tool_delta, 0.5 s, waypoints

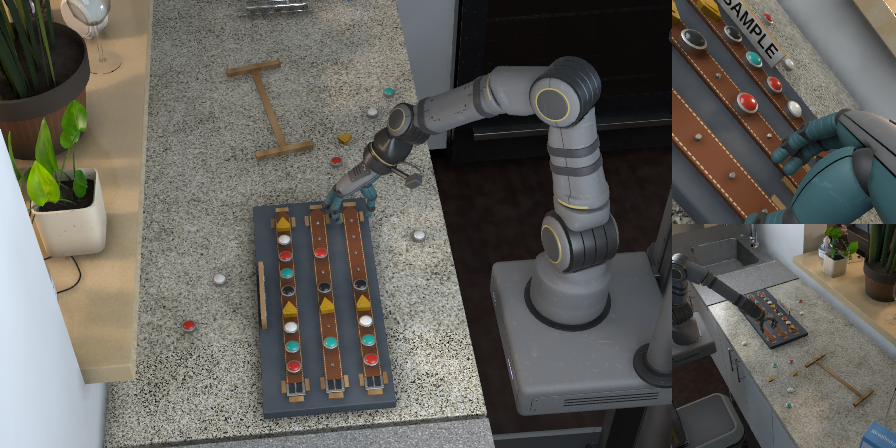R -9 1420 1389, 0 100 0, -98 0 -18, 43, tips 12 12 105, 20 67 105, 6 67 105. Base. Camera 1481, -2 72 69, 100 3 0

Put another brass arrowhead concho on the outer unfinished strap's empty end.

R317396517501499538501t500500500i500500500m500499500 B500500500
